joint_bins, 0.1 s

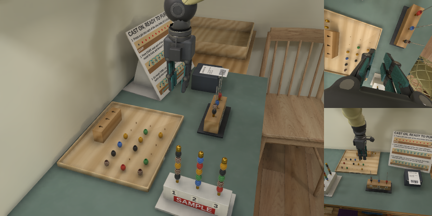R joints 147 5 7 105 -12 -44 -84, 729 -203 1008, -1 -1 -100, -100 -10 1, 26. Torso joints 602. Base. Camera 454 513 1443, 35 -75 -57, -91 -42 0

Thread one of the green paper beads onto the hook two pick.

117 125 130 118 128 130 130 59 128 128 128 128
